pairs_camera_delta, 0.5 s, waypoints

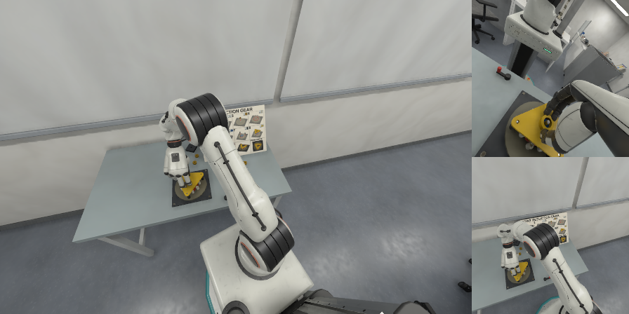R -255 115 834, -1 63 78, 15 77 -62, 30, tips 21 41 176, 34 92 178, 8 91 178, -15 61 80, -31 60 72. Camera 804, 0 -64 -77

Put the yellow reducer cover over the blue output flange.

position x=+0 y=+10 z=+11 grip=-15 thumb thumb_x=+0 thumb_y=+14 thumb_z=-4 index index_x=-1 index_y=-7 index_z=-2 middle middle_x=+0 middle_y=-7 middle_z=-2 ring ring_x=+0 ring_y=+0 ring_z=+0 little little_x=+1 little_y=-1 little_z=+0
